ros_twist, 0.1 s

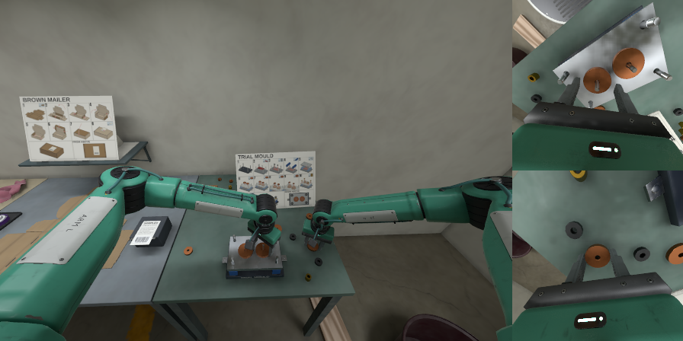R 539 -247 34, 0 -1 -100, 39 92 -1, 46. L 495 -32 106, 0 0 -100, 65 76 0, 66. Base. Camera 145 -3 717, 81 -1 -59, -1 -100 0

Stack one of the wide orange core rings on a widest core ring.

right_twist: {linear: {x: -0.003, y: 0.029, z: 0.239}, angular: {x: 0.00, y: 0.00, z: 0.00}}
right_gripper: {position: 0.036}
left_twist: {linear: {x: -0.002, y: 0.096, z: 0.178}, angular: {x: 0.00, y: 0.00, z: 0.00}}
left_gripper: {position: 0.066}
cmd_vel: {linear: {x: 0.000, y: 0.000}, angular: {z: 0.00}}
